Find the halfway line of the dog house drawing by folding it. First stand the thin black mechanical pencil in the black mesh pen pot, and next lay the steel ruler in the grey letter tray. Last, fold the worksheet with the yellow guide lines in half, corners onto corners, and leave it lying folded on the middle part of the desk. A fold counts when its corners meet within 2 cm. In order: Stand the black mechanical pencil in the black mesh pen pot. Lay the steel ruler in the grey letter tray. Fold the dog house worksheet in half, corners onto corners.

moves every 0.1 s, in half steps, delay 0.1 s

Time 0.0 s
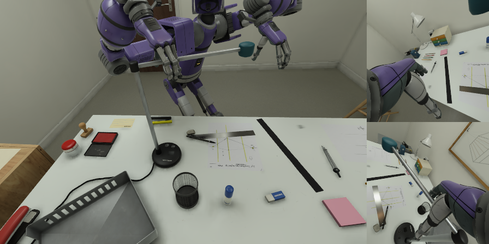C542 R477554372500600500562500421096t515488623i521606624m504606625r487607622e420561417 L572574415500600500438500579096t515512623i521394624m504394625r487393622e614536484

hold
R502490499
R505474497
R508456494
R511442493
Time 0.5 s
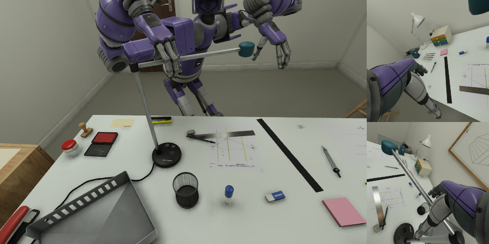C542 R478549372500600500562500421096t515488623i521606624m504606625r487607622e420555417 L572574415500600500438500579096t515512623i521394624m504394625r487393622e614536484

R513436491
R513432491
R511440491
R509452492
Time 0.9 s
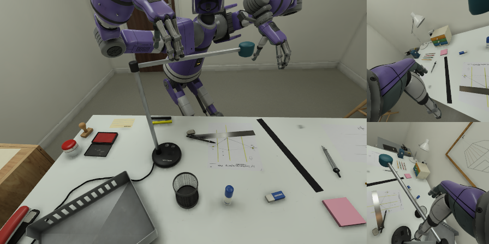C542 R481536370500600500562500421096t515488623i521606624m504606625r487607622e423540419 L572574415500600500438500579096t515512623i521394624m504394625r487393622e614536484

R506468495
R502486499
hold
hold
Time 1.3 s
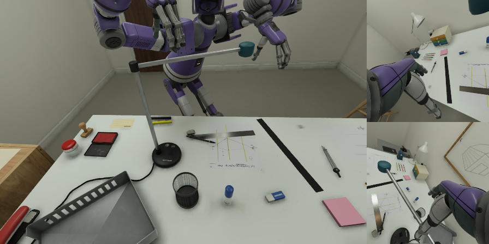C542 R481532369500600500562500421096t515488623i521606624m504606625r487607622e424535419 L572574415500600500438500579096t515512623i521394624m504394625r487393622e614536484

hold
Ri499500500m500491500r500498500
Ri497500500m500470494r500475500
Ri495500500m501448474r501445484
Ri495500500m502450454r502442458
Rm502471458r503463446
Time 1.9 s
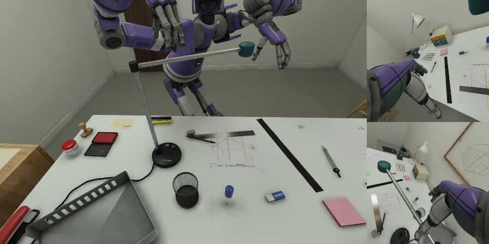C542 R481532369500600500562500421076t515488623i516605624m505553599r488552604e424536419 L572574415500600500438500579096t515512623i521394624m504394625r487393622e614536484

Rr501490465
Rr501499485
Rm500500498r500500496
Rm500500499
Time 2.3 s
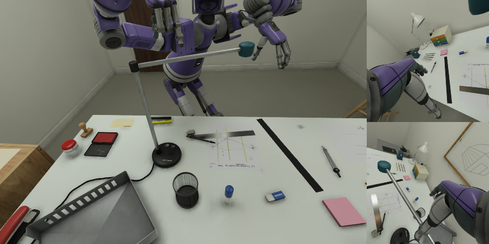C542 R481532369500600500562500421072t515488623i515605624m506544575r490541568e424536419 L572574415500600500438500579096t515512623i521394624m504394625r487393622e614536484

hold
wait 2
R507500517t500504501i500490502 L503510509496504505500
R516500536t500510501i500484501 L507520519493508510500
R526500558t500511501i500484496 L512532529491514516500
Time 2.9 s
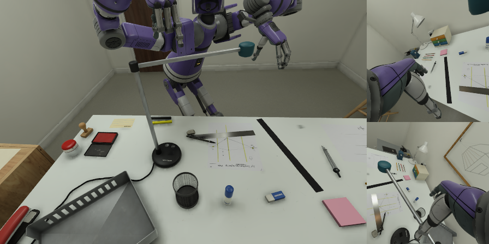C542 R482532371500600500562500421066t515490624i515599625m506544575r490541566e424536420 L573575416498600498440500580096t515512623i521394624m504394625r487393622e617539487

R531500572t500511500i500488490 L514542536488518519500
R536500588t500510495i501489483 L518552543485520523500
R540502596t500512487i501490487 L519554547484522525500
R544514599504502501500t500512483i501490493 L521558550484524526500
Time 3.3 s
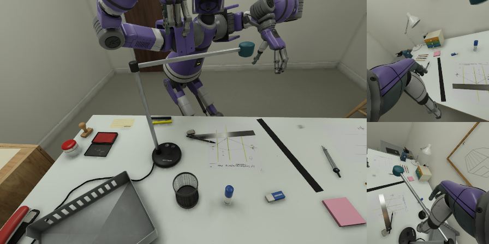C542 R489532387500600500562500421041t515506622i516579611m506544575r490541566e423535422 L575584423483598491450500587096t515512623i521394624m504394625r487393622e628552503

R541532587508506502500t500510487i501490499 L519558549483524528500
R531564555513510504500t501511494i501495500 L519560549483524528500e519564627
R519592520517514507500t502511498i501495500 L519560549483524528500e505550625
R511612497521518508500t501506499i500498499 L519562549483524528500
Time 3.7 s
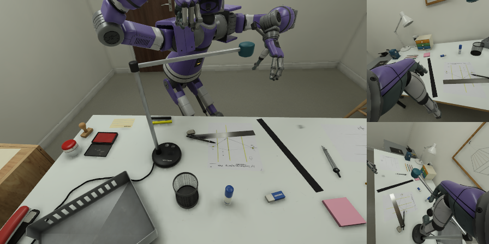C542 R497541402498600505557506418021t516520607i517569608m506544575r490540566e422536421 L579595433462591484466502594096t515512623i521394624m504394625r487393622e633565528

R509614490522520509500t500505498i501492497m500500498r500500498 L519560547483524528500
R507612490521520508500t500498500i500498500m500500499r500500499 L520556546484522526500
R507608490519518508500t500501500i500500501m500500501 L518554543484522526500
R505600489517516507500i500500501m500500501r500500501 L516548538485518523500
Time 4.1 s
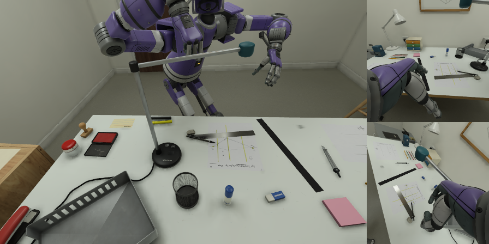C542 R498565401493598521545521413014t517525606i518565607m506544573r490541565e422545417 L582607443443580483481508598096t515512623i521394624m504394625r487393622e630571548

R505586491515514506500t500508498i501492497m500500498r500500499 L514540529487514517500
R504572493513512506500t501501500i500501500m499500500r500500501 L510532524490512514500
R504552495510508503500t500500501m500500501 L507522517493510508500
R501528496504504501500i499505502
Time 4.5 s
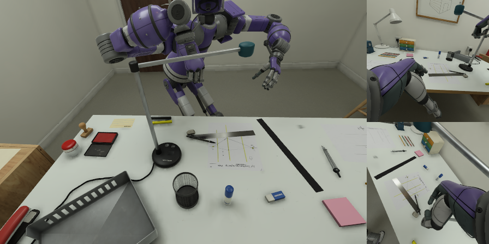C542 R499581399492594532535532412009t517529605i518563607m506543573r490540566e423550416 L584615449432571482489514598096t515512623i521394624m504394625r487393622e627574554

L501502502499502502500
hold
R500498500500500500500
hold
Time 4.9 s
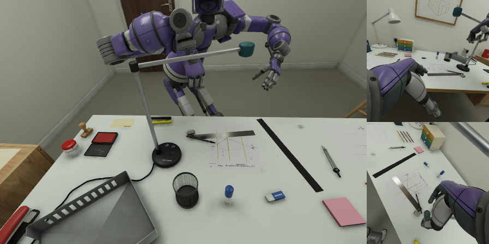C542 R499584399492594533534534412012t517528607i517566608m506543574r490540566e423551416 L585615450430570483491515598096t515512623i521394624m504394625r487393622e627575554

R499500498500502500500
R497506495500504500500
R495512490500510500500
R491520483499514502500
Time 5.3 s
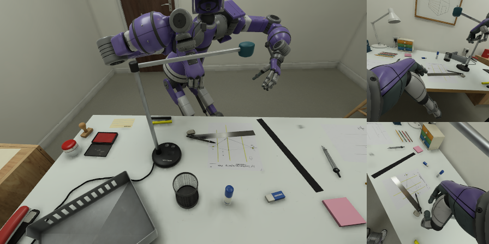C542 R499585398493594533531534411012t517528607i517566608m506543574r490540566e422552416 L584615450430570483491515598096t515512623i521394624m504394625r487393622e627575554

R488528478499518502500
R485536475499524502500
R485542473499526502500
R485548473499528502500
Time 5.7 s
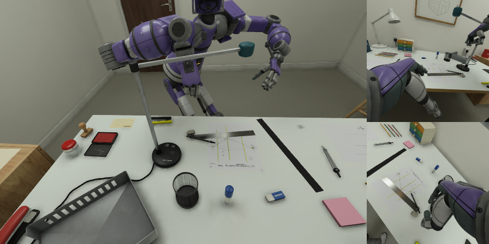C542 R496592393497594534517534407012t517528607i517566608m506543574r490540566e422558415 L584615450430570483491515598096t515512623i521394624m504394625r487393622e627575554

R487554473499530504500
R490560472497532503500e506544495 Le500498500
R493564473496530505500e511552491
R501570475494530505500e519562487
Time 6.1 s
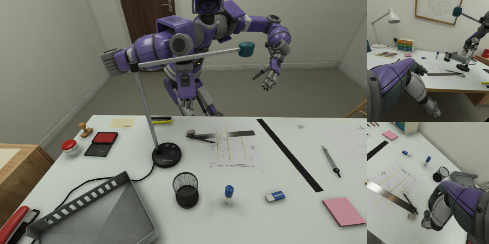C542 R494603388502594533496533406012t517528607i517566608m506543574r490540566e422565415 L584615450430570483491515598096t515512623i521394624m504394625r487393622e627574554

R508574479494528507500e521554485
R513568485492526506500e523546486
R518562489490522505500e530544484
R524560490488518505500e532540483
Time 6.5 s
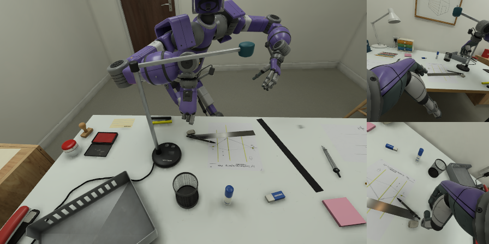C542 R496617384504596528477528407012t517528607i517566608m506543574r490540566e427576412 L584615450430570483491515598096t515512623i521394624m504394625r487393622e627574554

R528554492486516506500e537534480
R529546494486514506500e537528480 L500500500
R530540497484510506500e537524482
R532534497482508503500e537520482
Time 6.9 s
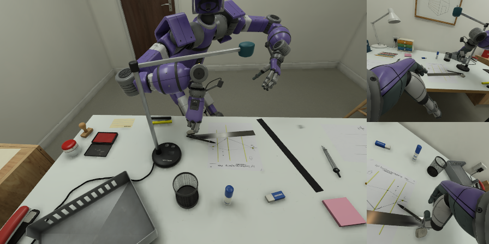C542 R502627382502598517467517407012t517528607i517566608m506543574r490540566e435582408 L584615450430570483491515599096t515512623i521394624m504394625r487393622e627574554

R532528497482506503500e535514481
R528520498485504502500e532510484
R524514497485502502500e527508487
R521512498487500500500e524506490
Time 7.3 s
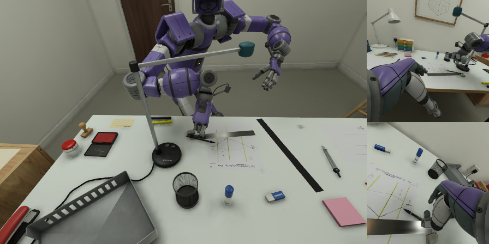C542 R508632380501600506464506407012t517528607i517566608m506543574r490540566e441585404 L584615450430570483491515598096t515512623i521394624m504394625r487393622e627574554

R517508499489500501500e519502491
R511504499494500500500e514500494
R504502499496500501500
hold
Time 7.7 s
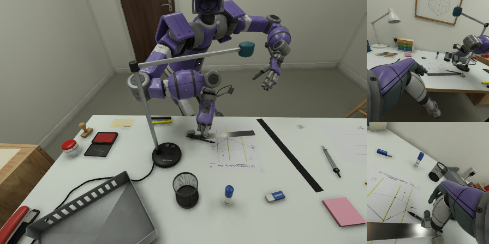C542 R510633380500600500464500407012t517528607i517566608m506543574r490540566e444585403 L584615450430570483491515599096t515512623i521394624m504394625r487393622e627574554

hold
R499520502
R501540504
R501556504
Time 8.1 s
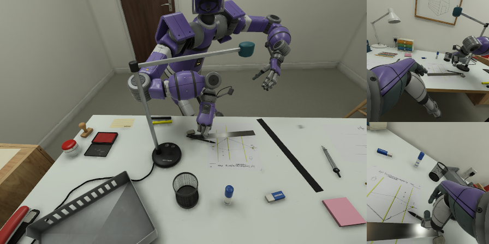C542 R511638380500600500464500407012t517528607i517566608m506543574r490540566e444587403 L584615450430570483491515598096t515512623i521394624m504394625r487393622e627574554

R501560502
R501550502
R499536502
R500518500
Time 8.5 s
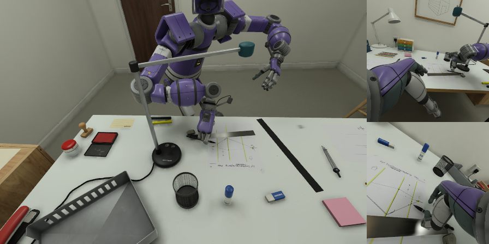C542 R511647381500600500464500407012t517528607i517566608m506543574r490540566e445591405 L584615450430570483491515599096t515512623i521394624m504394625r487393622e627574554

R500506500
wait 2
R500500500
R500504500
R500508500
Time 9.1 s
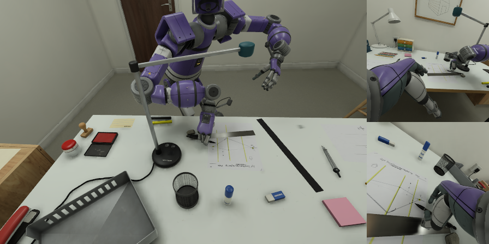C542 R511648381500600500464500407012t517528607i517566608m506543574r490540566e445591405 L584615450430570483491515598096t515512623i521394624m504394625r487393622e627574554

R500510500
R500510500
R500510500
R500510500
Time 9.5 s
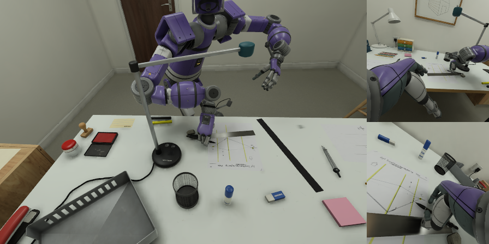C542 R511650381500600500464500407012t517528607i517566608m506543574r490540566e445592405 L584615450430570483491515599096t515512623i521394624m504394625r487393622e627574554

R500508500
R500508500
R500510500
R500500500
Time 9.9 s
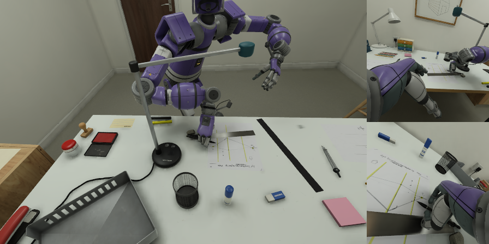C542 R511651381500600500464500407012t517528606i517566608m506543574r490540566e445593405 L584615450430570483491515598096t515512623i521394624m504394625r487393622e627574554

hold
hold
hold
hold
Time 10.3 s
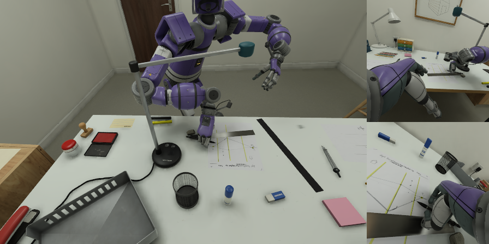C542 R511651381500600500464500407012t517528606i517566608m506543574r490540566e445593405 L584615450430570483491515598096t515512623i521394624m504394625r487393622e627574554

hold
Rt500501500i500499500
Rt501505500i501495500
hold
Ri500495500
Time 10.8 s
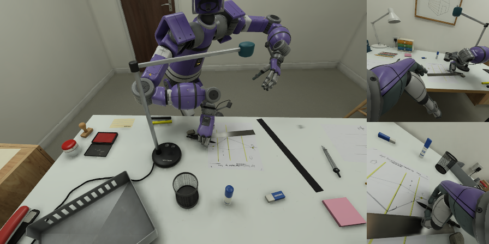C542 R511651381500600500464500407007t518531607i518563608m506543574r490540566e445593405 L584615450430570483491515599096t515512623i521394624m504394625r487393622e627574554

Rt500502500i500495500
Ri501495500
Rt500502500i501495500
Rt500503500i501495500
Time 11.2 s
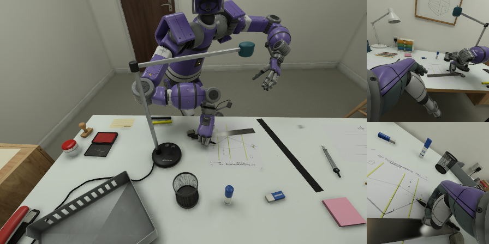C542 R511651381500600500464500407001t518534607i519556608m506543574r490540566e445593405 L584615450430570483491515599096t515512623i521394624m504394625r487393622e627574554

Rt500503500i500495500
Rt500500499i500499499
R500502500t500503498i500496498m500500498r500500498
Rt501504497i501495497m500500497r500500497
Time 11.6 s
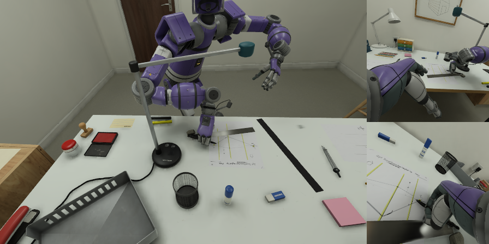C542 R511651381500600500464500407000t517534606i519555608m506543574r490541566e445593405 L584615450430570483491515599096t515512623i521394624m504394625r487393622e627574554

R500502500m500500497r500500497
R500502500m500500497r500500497
Rm500500497r500500497
R500502500t500504499m500500497r500500497
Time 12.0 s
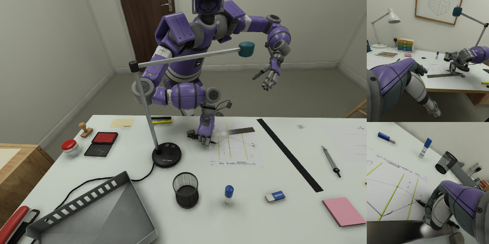C542 R511651381500600500464500407000t518535606i519554607m506544570r490541562e445593405 L584615450430570483491515598096t515512623i521394624m504394625r487393622e627574554

Rm500500497r500500497
hold
Rm500500497r500501498
hold
hold
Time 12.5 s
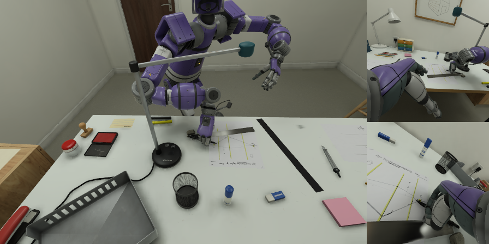C542 R511651381500600500464500407000t518535606i519554607m507544566r490541558e445593405 L584615450430570483491515598096t515512623i521394624m504394625r487393622e627574554

R500494500
R500486500
R500478500
R500472500
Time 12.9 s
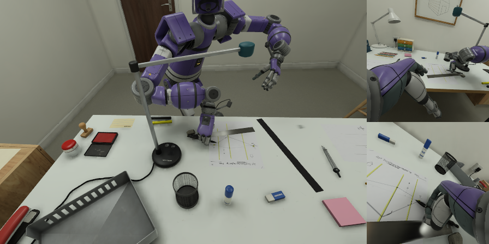C542 R511648381500600500464500407000t518535606i519554608m507544565r490542558e445592405 L584615450430570483491515599096t515512623i521394624m504394625r487393622e627574554

R500458500
R500450500
R500464500
hold
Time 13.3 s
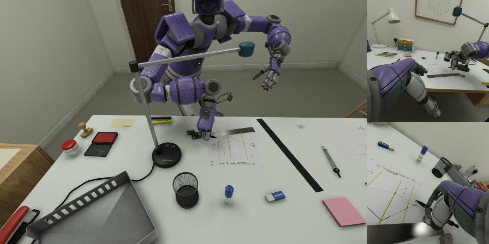C542 R511641381500600500464500407000t517535606i519554608m507544565r490542558e444589404 L584615450430570483491515598096t515512623i521394624m504394625r487393622e627574554

hold
R500500500
R501498498501502498500
R498488487497504495500
R492476471492506491500
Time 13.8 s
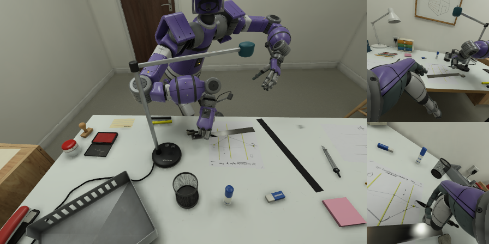C542 R510639379502600499462499408000t517535606i519554608m507544565r490542558e444589404 L584615450430570483491515599096t515512623i521394624m504394625r487393622e627574554

R488464455487508488500
R484454441482512482500
R483444430477514479500
R479438423476516476500
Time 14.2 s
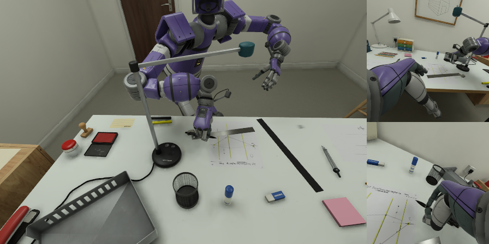C542 R508630368512598487455493411000t517535606i519554608m507544565r490542558e438583405 L584615450430570483491515598096t515512623i521394624m504394625r487393622e627574554

R480438419474518476500
R479438416474518476500
R480438413471518477500e482472505
R480442415473516477500
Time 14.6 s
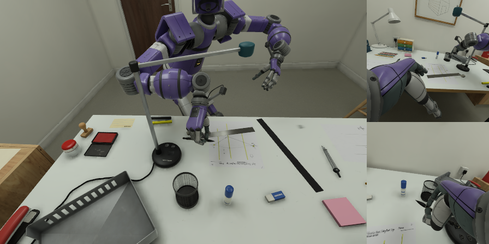C542 R504618350525591467443486419000t517535606i519554608m507544565r490542558e434577407 L584615450430570483491515598096t515512623i521394624m504394625r487393622e627574554

R481442411471518477500
R482446413473518477500
R482444413471518477500
R482446415471518477500
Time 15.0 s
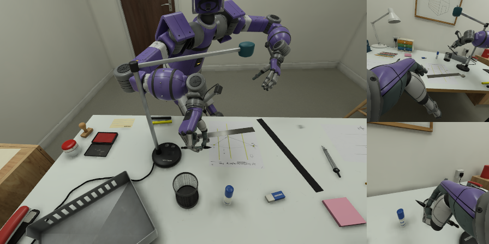C542 R499604329534576444429481432000t517535606i519554608m507544565r490542558e433576407 L584615450430570483491515599096t515512623i521394624m504394625r487393622e627574554

R481450417471518477500
R481458423473518477500
R483472437473518477500
R485488452475518480500
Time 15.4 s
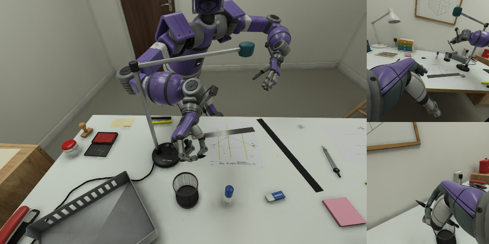C542 R496596315536560429419481444000t517535606i519554608m507544565r490542558e437578405 L584615450430570483491515598096t515512623i521394624m504394625r487393622e627574554

R487500467478516483500e514512494
R488506476482514484500e512510495
R492506485487510488500e509514498
R495504490492506493500e509512498
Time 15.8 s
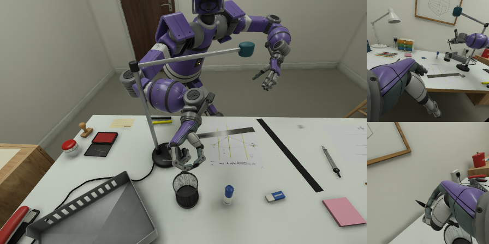C542 R493596309534545418412484455000t517535606i519554608m507544565r490542558e439581404 L584615450430570483491515598096t515512623i521394624m504394625r487393622e627574554

R497502495495504496500e504504499
hold
R500500500
hold
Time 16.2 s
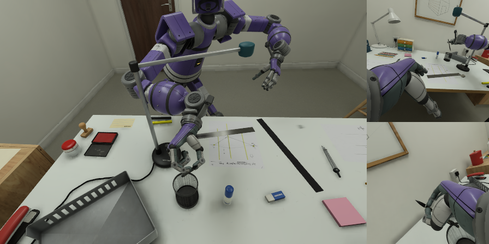C542 R493596308534544417412484456000t517535606i519554608m507544565r490542558e440582404 L584615450430570483491515599096t515512623i521394624m504394625r487393622e627574554

R500502500
R499514502
R496530505
R494548507
R493558508
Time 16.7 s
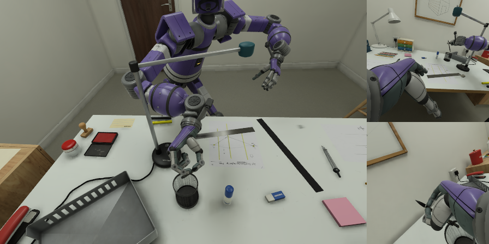C542 R492601309534544417412484456000t517535606i519554608m507544565r490542558e439583405 L584615450430570483491515599096t515512623i521394624m504394625r487393622e627574554

R493564508
R493566508502502501500
R493560508
R494548507
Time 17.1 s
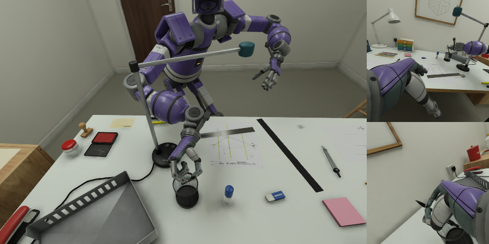C542 R491614310533544417411484457000t517535606i519554608m507544565r490542558e440587406 L584615450430570483491515599096t515512623i521394624m504394625r487393622e627574554

R494538505
R497524503
R499514502e501498498
hold
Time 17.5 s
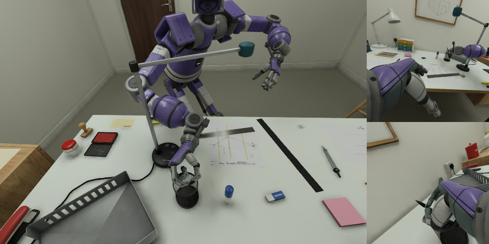C542 R490620311533544417411484457000t517535606i519554608m507544565r490542558e440589407 L584615450430570483491515599096t515512623i521394624m504394625r487393622e627574554

hold
hold
Rt500502499i500498499
Rt500501500i500499500
Rt500499500i500501500
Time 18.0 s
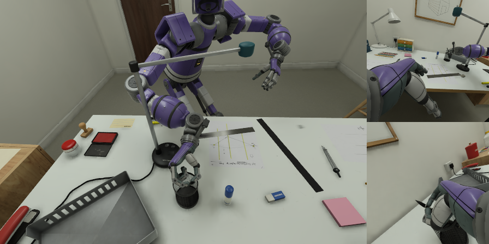C542 R490620311533544417411484457000t517534607i519554608m507544565r490542558e440589406 L584615450430570483491515598096t515512623i521394624m504394625r487393622e627574554

Rt500498500i500502500
Rt500497500i500503500
Rt500496500i499505500m500500501r500500501
Rt500494500i499509500m500500505r500499504
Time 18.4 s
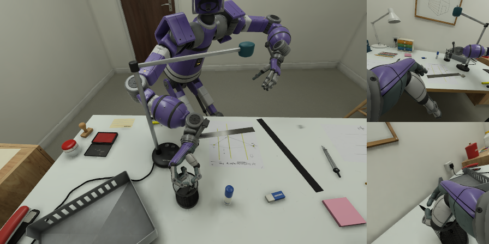C542 R490620311533544417411484457004t517531607i519558608m507544565r490542558e440589406 L584615450430570483491515598096t515512623i521394624m504394625r487393622e627574554

Rt500497500i499508500m500500506r500499505
Rm500500506r500499505
Rm500500504r500500504
Rm500500503
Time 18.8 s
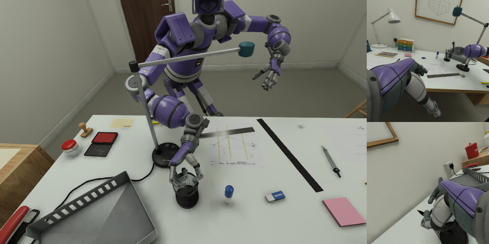C542 R490620311533544417411484457011t517528607i518565608m507543572r490540564e440589406 L584615450430570483491515599096t515512623i521394624m504394625r487393622e627574554

hold
Rr500500501
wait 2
R497484510t499495500i499505499
R494468519499498502500t499490501i499511499
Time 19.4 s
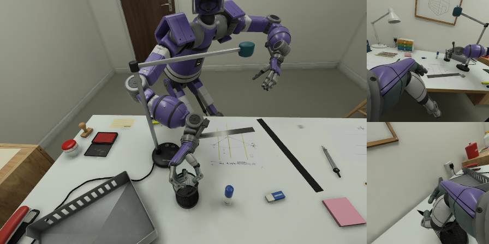C542 R490619312533544417411484457013t517527607i517567608m507543574r490540566e439588407 L584615450430570483491515599096t515512623i521394624m504394625r487393622e627574554

R500458535504494507500t498490502i499510500
R511460547509488511500t499494499
R523470555512482516500
R531480557515478521500
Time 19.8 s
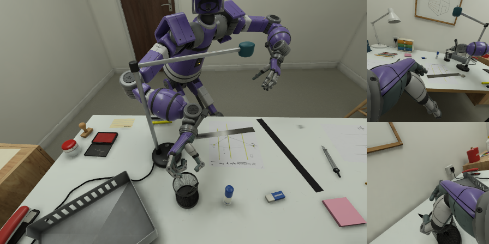C542 R491612319535550421415481451027t516518607i516576608m507543574r490540566e433581408 L584615450430570483491515599096t515512623i521394624m504394625r487393622e627574554

R538488555516478524500
R540488556518476524500
R542492556518476524500
R540494556518476524500
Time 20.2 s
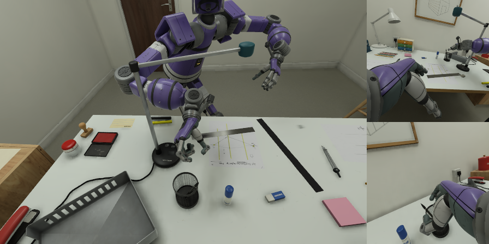C542 R501610333538566435430475433027t516518606i516577608m507543574r490540566e431578409 L584615450430570483491515599096t515512623i521394624m504394625r487393622e627574554

R538500553518476522500
R539504551518476522500
R538512553518476522500e509496492
R537516551518476522500
